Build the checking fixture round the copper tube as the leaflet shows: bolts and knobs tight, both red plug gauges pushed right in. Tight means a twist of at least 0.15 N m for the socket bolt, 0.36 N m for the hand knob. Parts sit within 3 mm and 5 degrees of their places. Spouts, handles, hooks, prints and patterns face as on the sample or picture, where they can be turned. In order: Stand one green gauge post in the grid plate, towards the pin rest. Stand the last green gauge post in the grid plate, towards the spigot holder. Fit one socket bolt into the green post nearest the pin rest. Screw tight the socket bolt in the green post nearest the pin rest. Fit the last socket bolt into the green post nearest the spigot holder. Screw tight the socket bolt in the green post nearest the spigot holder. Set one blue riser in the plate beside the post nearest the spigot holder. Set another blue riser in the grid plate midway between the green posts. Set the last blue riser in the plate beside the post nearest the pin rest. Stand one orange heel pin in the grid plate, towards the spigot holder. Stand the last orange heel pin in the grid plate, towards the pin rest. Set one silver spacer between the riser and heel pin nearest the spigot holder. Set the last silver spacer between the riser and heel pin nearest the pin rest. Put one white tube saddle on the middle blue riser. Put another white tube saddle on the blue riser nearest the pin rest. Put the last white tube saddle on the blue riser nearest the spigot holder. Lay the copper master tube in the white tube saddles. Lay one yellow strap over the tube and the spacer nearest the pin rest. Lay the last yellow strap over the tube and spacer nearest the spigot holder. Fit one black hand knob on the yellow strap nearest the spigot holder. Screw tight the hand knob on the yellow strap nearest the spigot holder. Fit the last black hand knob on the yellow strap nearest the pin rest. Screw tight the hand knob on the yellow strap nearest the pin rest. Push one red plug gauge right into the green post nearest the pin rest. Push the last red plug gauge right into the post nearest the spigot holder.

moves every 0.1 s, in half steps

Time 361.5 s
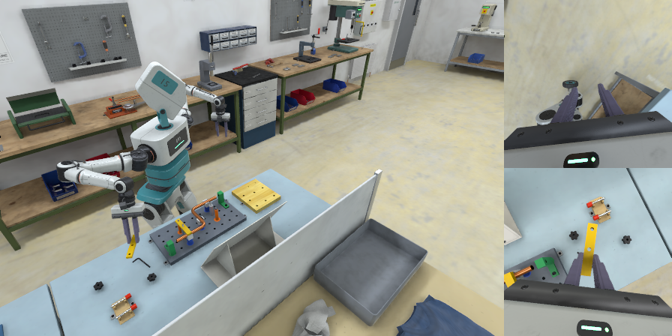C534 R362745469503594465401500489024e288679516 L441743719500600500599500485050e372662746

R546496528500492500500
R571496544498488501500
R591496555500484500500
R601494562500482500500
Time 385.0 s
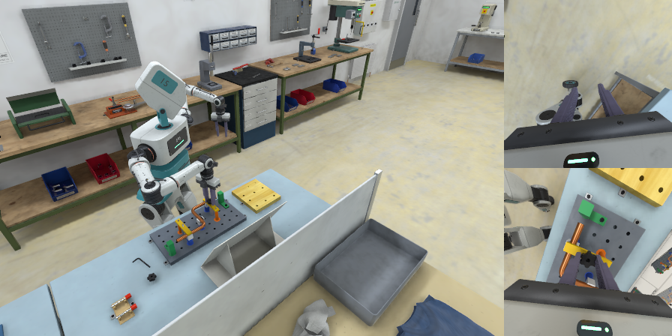C534 R437758550500600500577500436036e386695496 L441743720500600500599500485050e372661746

R502500499499606498500
R502500499500606500500
R502500499499606498500e502498499
R502500499499606498500
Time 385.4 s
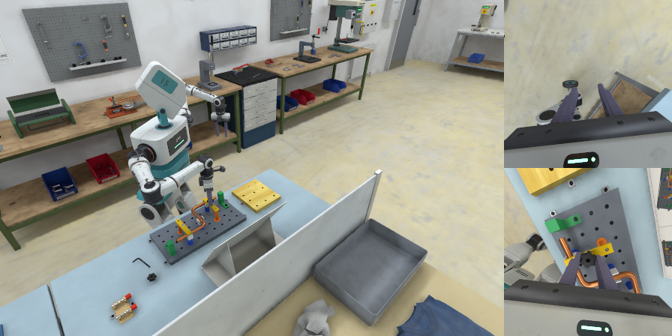C534 R437758550500600500508500400036e386695496 L441743720500600500599500485050e372661746

R502500499499606498500
R502500499499606498500e502496499
R502500499499606498500
R502502499499606498500
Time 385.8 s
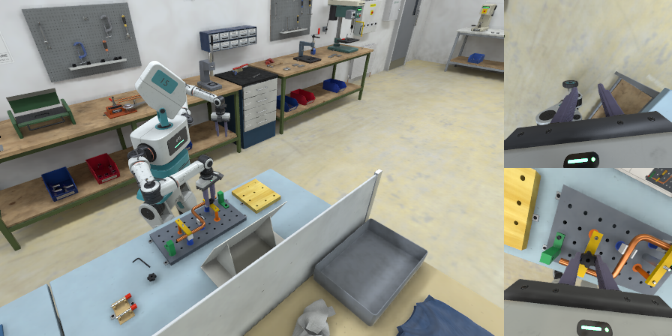C534 R437758550500600500434500425036e386694496 L441743720500600500599500485050e372661746

R502502499499608498500
R502502499499608498500e500494500 Le499500498
R502502499500606500500
R501502498500606500500
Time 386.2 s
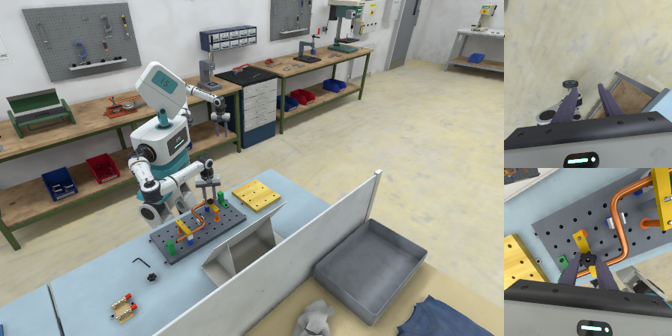C534 R438758550500600500401500486036e386694496 L441743720500600500599500485050e372661746

R501502498498590499500
R501500498498548501500
R501500498500514500500
hold
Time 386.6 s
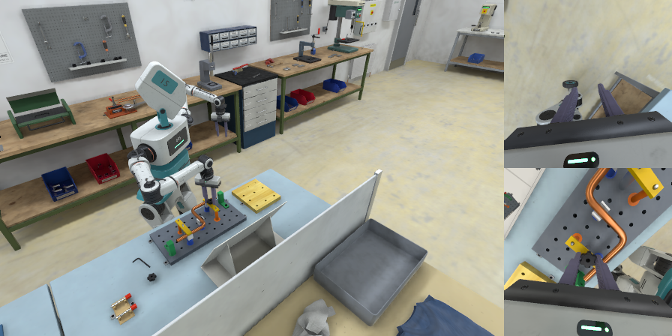C534 R438758550500600500404500527036e386694496 L441743720500600500599500485050e372661746

hold
R500500500500500500500
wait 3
R500500500500498500510
hold
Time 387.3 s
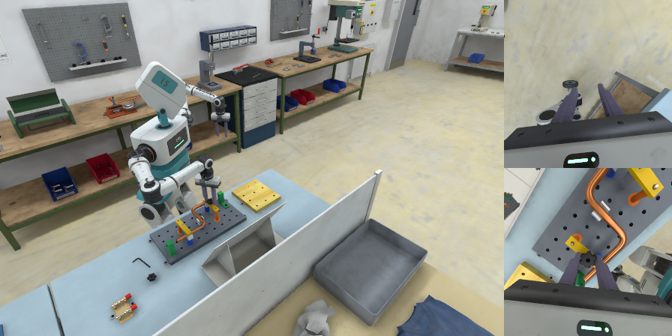C534 R438758550500600500404500528036e386694496 L441743720500600500599500485050e372661746

R500500500500500500500
hold
R500500500500488500500
R500500500498446501500
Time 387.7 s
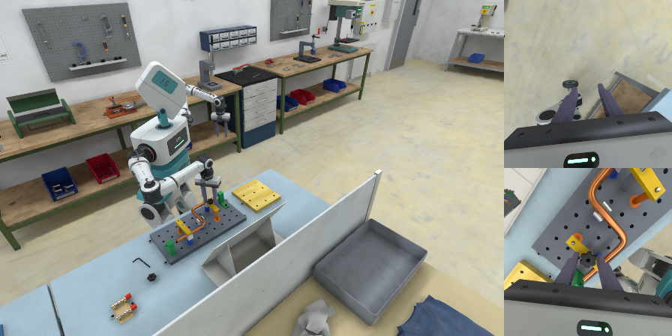C534 R438758550500600500402500519046e386694496 L441743720500600500599500485050e372661746

R499502498498406501500
R500502500500388500500
R500500500500384500500
R500500500500384500500
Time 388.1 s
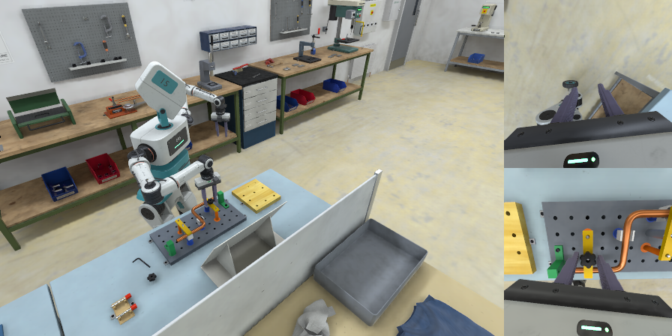C534 R438758550500600500420500440046e386695496 L441743720500600500599500485050e372661746

R502500499500386500500e499496498
R502500499500386500500
R500498500500386500500
R500500500500384500500
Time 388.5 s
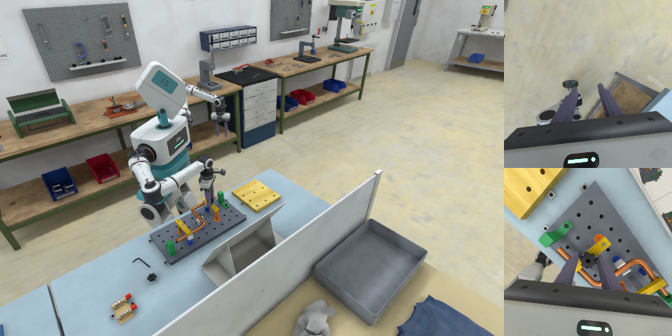C534 R438758550500600500495500400046e386695496 L441743720500600500599500485050e372661746

R500500500500384500500
R500500500500386500500e499496498
R500500500500386500500
R500500500500384500500
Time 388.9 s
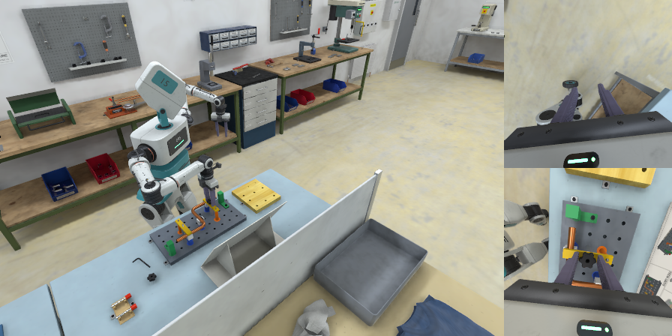C534 R438758550500600500573500432046e386695496 L441743720500600500599500485050e372661746

R500500500500384500500
R500500500500386500500
R500500500500386500500
R499500498498384501500e499494498
